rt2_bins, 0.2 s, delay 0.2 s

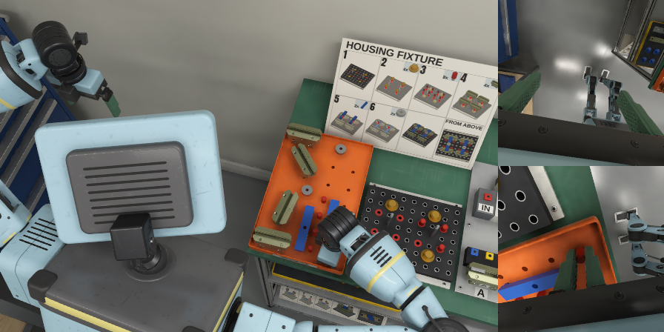R 349 -317 41, 0 0 -100, -100 8 0, 13. L 414 293 361, 0 0 -100, 0 -100 0, 110. Base. Camera -37 -343 1294, 40 22 -89, 35 -93 -8

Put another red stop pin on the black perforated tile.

0 131 122 143 128 128 128 254 128 128 128 128 128 128 0 128 128 128
